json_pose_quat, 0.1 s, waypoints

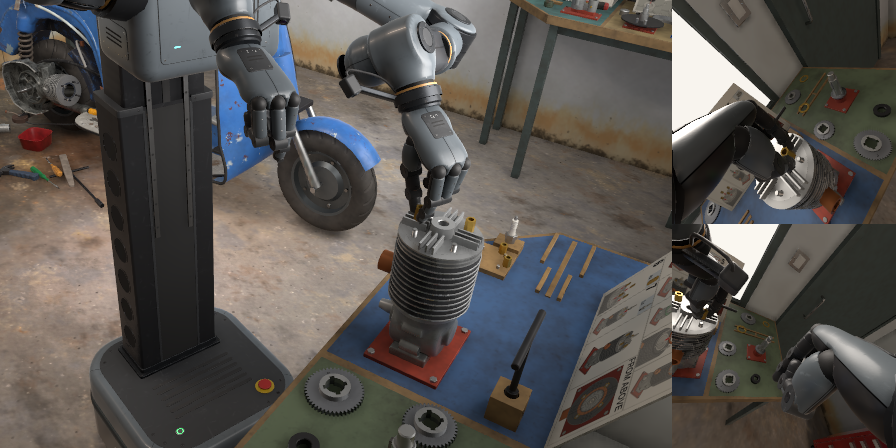R 477 -134 345, 14 -2 -99, 98 -14 14, 0, tips 24 44 81, 23 45 123, 6 44 75, -13 41 67. L 594 36 265, 0 0 -100, -99 10 0, 0, tips 16 -34 123, 24 -57 125, 6 -45 63, -14 -43 56. Base. Camera 1098 -606 755, -60 58 -55, 65 76 9
{"right": {"position": [0.477, -0.134, 0.345], "rotation": [0.051, 0.753, 0.655, 0.047], "gripper": 0.000, "thumb": [0.024, 0.044, 0.081], "index": [0.023, 0.045, 0.123], "middle": [0.006, 0.044, 0.075], "ring": [-0.013, 0.041, 0.067]}, "left": {"position": [0.594, 0.036, 0.265], "rotation": [0.002, 0.670, -0.742, 0.000], "gripper": 0.000, "thumb": [0.016, -0.034, 0.123], "index": [0.024, -0.057, 0.125], "middle": [0.006, -0.045, 0.063], "ring": [-0.014, -0.043, 0.056]}, "base": [0.000, 0.000, 0.000]}

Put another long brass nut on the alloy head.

{"right": {"position": [0.477, -0.133, 0.344], "thumb": [0.023, 0.044, 0.080], "index": [0.024, 0.045, 0.123], "middle": [0.006, 0.043, 0.075], "ring": [-0.013, 0.041, 0.066]}, "left": {"position": [0.594, 0.036, 0.261], "rotation": [0.001, 0.670, -0.742, 0.002], "thumb": [0.020, -0.045, 0.120], "index": [0.023, -0.046, 0.121], "ring": [-0.013, -0.043, 0.056]}, "base": [0.000, 0.000, 0.001]}
